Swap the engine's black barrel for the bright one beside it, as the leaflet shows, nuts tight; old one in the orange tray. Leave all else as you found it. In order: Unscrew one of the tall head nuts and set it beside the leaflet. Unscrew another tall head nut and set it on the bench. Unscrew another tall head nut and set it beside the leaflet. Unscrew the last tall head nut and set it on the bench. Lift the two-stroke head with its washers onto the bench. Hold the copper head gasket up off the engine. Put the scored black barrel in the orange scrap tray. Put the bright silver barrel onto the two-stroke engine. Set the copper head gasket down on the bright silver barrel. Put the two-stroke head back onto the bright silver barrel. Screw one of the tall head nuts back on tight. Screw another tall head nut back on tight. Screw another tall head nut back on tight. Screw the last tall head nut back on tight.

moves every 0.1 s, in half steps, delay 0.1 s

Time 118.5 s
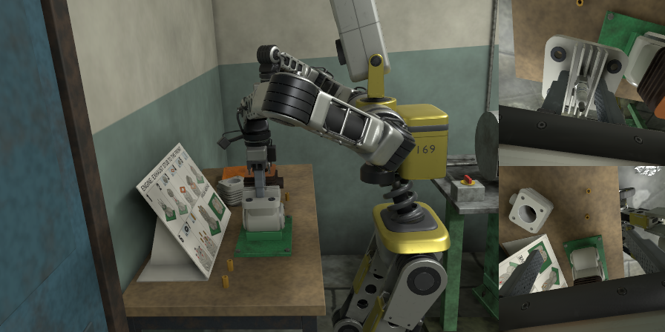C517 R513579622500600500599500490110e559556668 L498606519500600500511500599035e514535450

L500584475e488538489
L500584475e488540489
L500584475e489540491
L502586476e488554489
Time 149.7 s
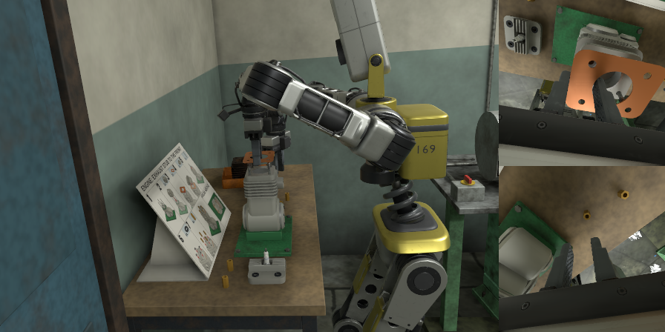C517 R514621609500600500553500585025e555567667 L498592551500600500511500599032e506530479

R504568513498432501500e516514505
R503578508501454502500
R501570504501478502500
R501552502500492500500
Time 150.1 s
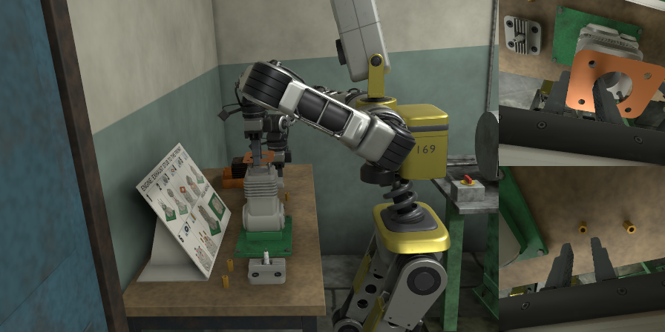C517 R515636611500600500511500599025e558571669 L498592551500600500511500599032e506530479

R500526500
hold
R502500499
hold
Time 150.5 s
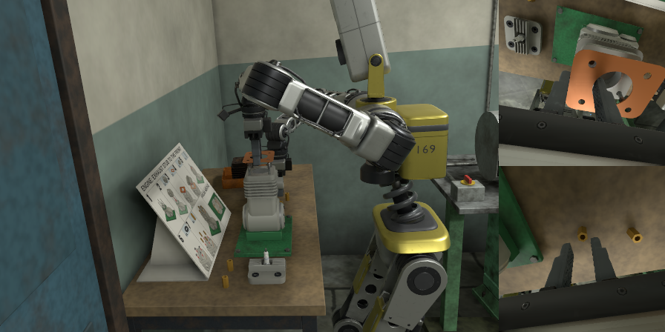C517 R515641611500600500510500600025e557573668 L498592551500600500511500599032e506530479

R500500500 L500500500
L500504500
L502510499
L502512499
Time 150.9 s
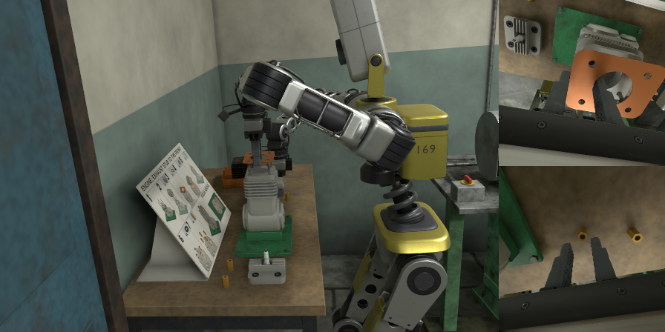C517 R515641611500600500510500599025e557573668 L498593551500600500511500599032e506531479

L500510500
L500510500
L500510500
L500506500
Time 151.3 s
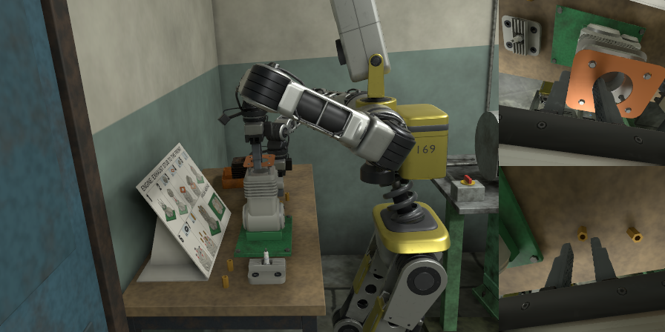C517 R515641611500600500510500599025e557573668 L498595550500600500511500599032e505532479

hold
hold
L500516500
L501530502
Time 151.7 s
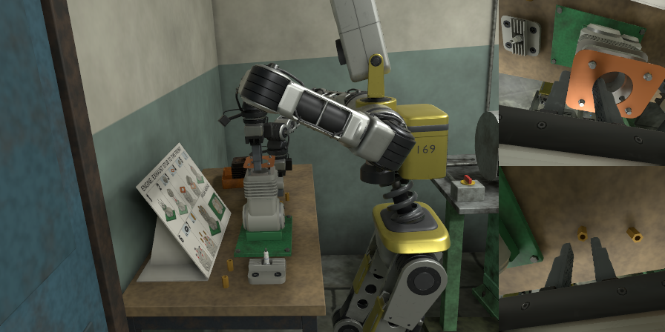C517 R515641611500600500510500599025e557573668 L498596551500600500511500599032e505532479

L501534502
L500526500
L502514499
L500504500500500500517
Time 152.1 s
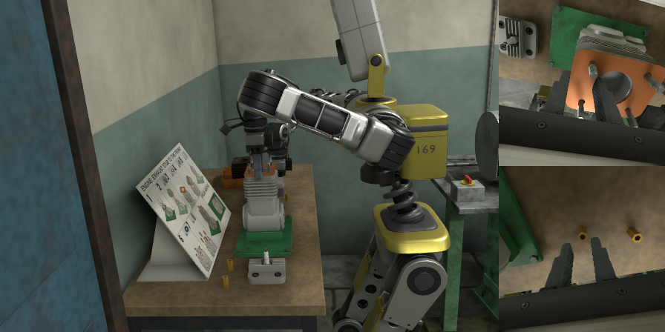C517 R515641611500600500510500599025e557573668 L498603551500600500511500599032e503535480

hold
hold
hold
L500496500
L500476500
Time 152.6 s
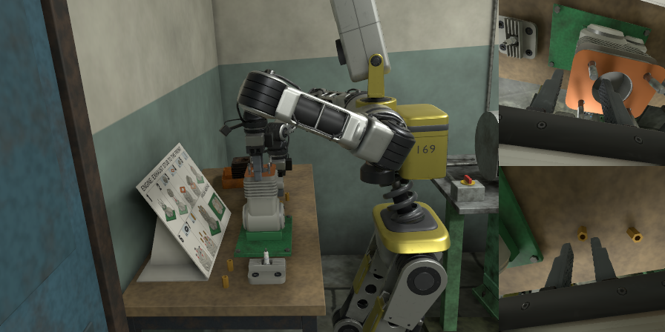C517 R515641611500600500510500599025e557573668 L498603551500600500511500599049e503535480

L499450498
L501426489e521468487
L501418472499500498506e525466473
L500442443e523480444
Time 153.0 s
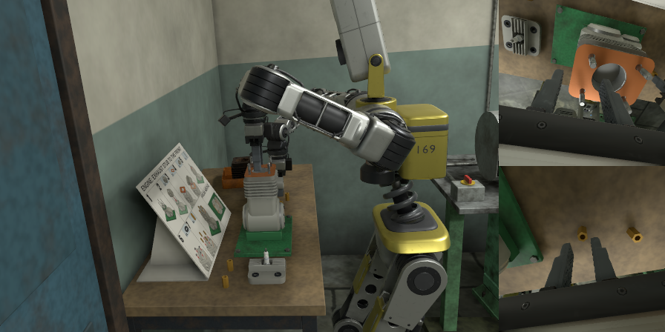C517 R515641611500600499510500599025e557573668 L498591549500600500511500599051e507529477

L500482413
L502524404
L502552411
L500572426
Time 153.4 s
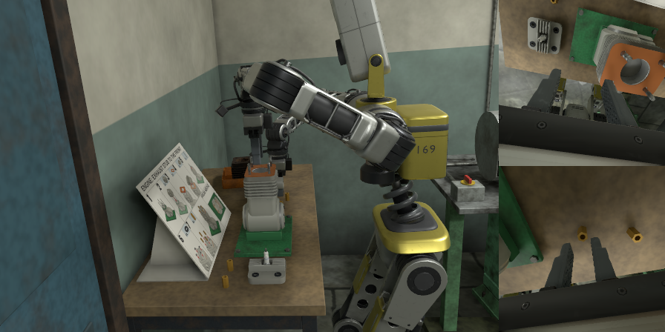C517 R515641611500600499510500599025e557573668 L498588534501600500511500599055e510531463

L501582434e510538442
L502590442
L502592449
L500594451501498502500
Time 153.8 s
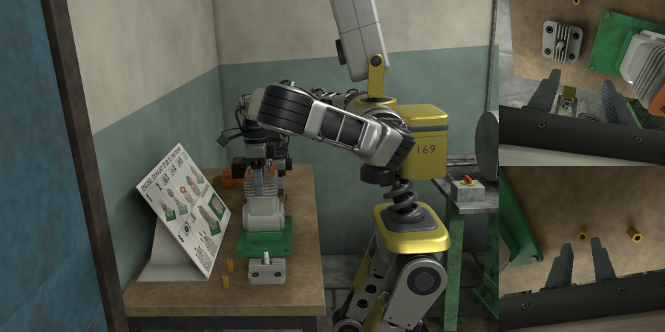C517 R515641611500600499510501599025e557573668 L498605520501600500511500599055e512539450

L501594453
L501594460e503542478
L501590470
L500572481
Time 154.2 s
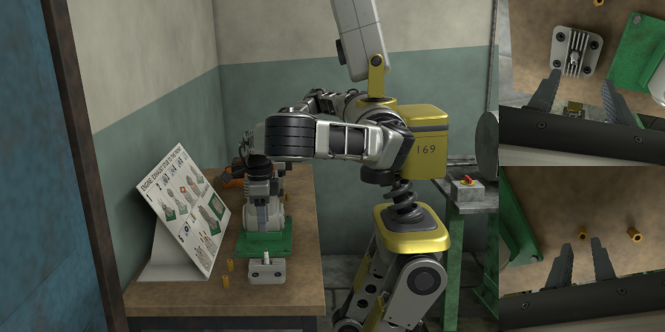C517 R515641611500600500510500599025e557573668 L498625510500600500510500599055e513550442

L501552489
L501528497
hold
hold
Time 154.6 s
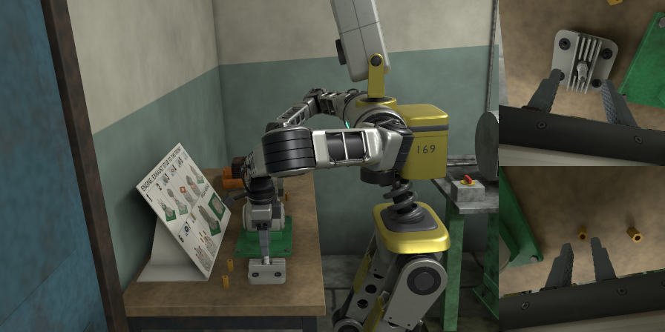C517 R515641611500600500510500599025e557573668 L499637507500600500510500599055e512555441

hold
L497518499
L497536499
L500544500
